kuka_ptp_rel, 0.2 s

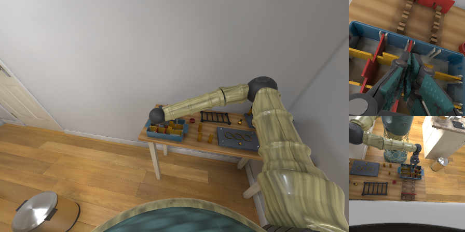R joints 100 30 70 119 52 88 114, 730 -46 87, 61 -23 -76, -34 -94 1, 3. Torso joints 590. Camera 134 -13 647, 75 -11 -65, -15 -99 0

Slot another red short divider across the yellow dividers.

PTP_REL {A1 -0.32, A2 -0.12, A3 -0.27, A4 -0.08, A5 -0.40, A6 -0.13, A7 0.26}
GRIP(0.0)
